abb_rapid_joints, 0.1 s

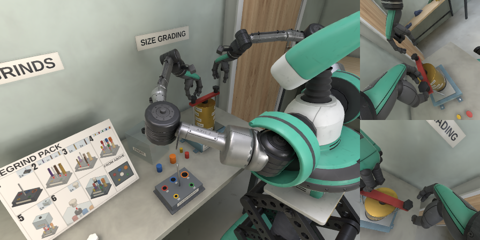R joints 138 39 -103 111 86 -85 79, 493 -92 330, 1 0 -100, 99 -17 1, 46, tips 15 17 125, 24 78 126, 6 77 126, -10 40 66, -21 39 59. L joints 114 43 -87 88 125 -75 -41, 505 81 295, 0 0 -100, -5 100 0, 34, tips 19 -23 124, 23 -74 125, 5 -70 125, -10 -43 56, -22 -41 51. Torso joints 228. Base. Camera -101 621 712, 66 -50 -56, -63 -78 -5
T_ROB_R: MoveAbsJ [138.0,39.5,-102.5,110.8,86.1,-84.8,79.3], vmax, fine, tool0;
T_ROB_R: g_MoveTo 45.9;
T_ROB_R: Set_thumb [14.8,16.6,124.6];
T_ROB_R: Set_index [23.6,77.7,125.8];
T_ROB_R: Set_middle [6.2,77.4,125.8];
T_ROB_R: Set_ring [-9.6,40.2,65.8];
T_ROB_R: Set_little [-21.1,39.0,59.3];
T_ROB_L: MoveAbsJ [113.8,42.9,-87.5,88.4,124.9,-74.6,-40.7], vmax, fine, tool0;
T_ROB_L: g_MoveTo 34.1;
T_ROB_L: Set_thumb [19.2,-23.2,123.9];
T_ROB_L: Set_index [23.1,-74.5,125.4];
T_ROB_L: Set_middle [5.1,-70.2,124.6];
T_ROB_L: Set_ring [-9.8,-42.7,56.1];
T_ROB_L: Set_little [-21.9,-41.3,51.2];
Set_torso [227.9];
Set_base [0.0,0.0,0.0];

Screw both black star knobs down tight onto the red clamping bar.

T_ROB_R: MoveAbsJ [139.7,49.9,-99.3,117.5,89.5,-83.8,67.7], vmax, fine, tool0;
T_ROB_R: Set_thumb [14.8,16.4,124.6];
T_ROB_R: Set_index [23.5,77.6,125.8];
T_ROB_R: Set_middle [6.1,77.5,125.8];
T_ROB_R: Set_ring [-9.7,40.4,65.4];
T_ROB_R: Set_little [-20.9,38.9,59.3];
T_ROB_L: MoveAbsJ [116.4,43.6,-85.8,88.4,125.1,-77.1,-37.7], vmax, fine, tool0;
T_ROB_L: g_MoveTo 47.1;
T_ROB_L: Set_thumb [17.0,-16.4,124.0];
T_ROB_L: Set_index [23.2,-78.5,125.5];
T_ROB_L: Set_middle [5.6,-78.7,124.7];
T_ROB_L: Set_ring [-9.8,-41.2,61.7];
T_ROB_L: Set_little [-20.9,-39.3,56.2];
Set_base [0.1,0.0,0.0];
